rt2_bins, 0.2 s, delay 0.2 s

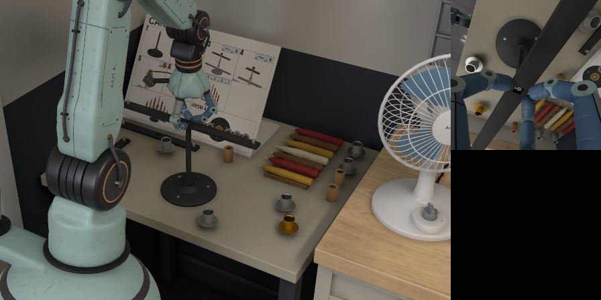R 349 17 187, 3 1 -100, 100 0 3, 18, tips 0 -26 132, 7 9 130, -10 9 130. Base. Camera -848 -716 1039, 74 39 -55, 48 -88 2

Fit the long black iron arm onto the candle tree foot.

0 128 128 120 128 124 128 250 128 128 128 128 128 128 128 128 128 128 128 128
